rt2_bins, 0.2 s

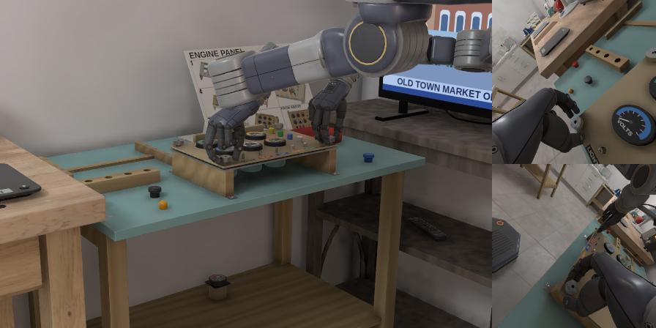R 575 -160 92, 0 0 -100, -16 99 0, 32, tips 14 23 124, 24 70 126, 7 70 125, -10 40 66, -21 39 60. L 576 159 93, 0 0 -100, -14 -99 0, 32, tips 15 -23 124, 24 -71 125, 6 -70 125, -10 -40 66, -22 -39 60. Base. Camera -641 1024 500, 77 -58 -27, -60 -80 1

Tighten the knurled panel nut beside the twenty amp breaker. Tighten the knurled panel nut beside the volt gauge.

0 128 129 128 128 128 190 196 129 132 128 128 123 128 128 125 128 128 128 128 128 128 128 128 128 128 129 127 189 192 128 124 128 128 131 128 128 132 128 128 128 128 128 128 128 128 128 128
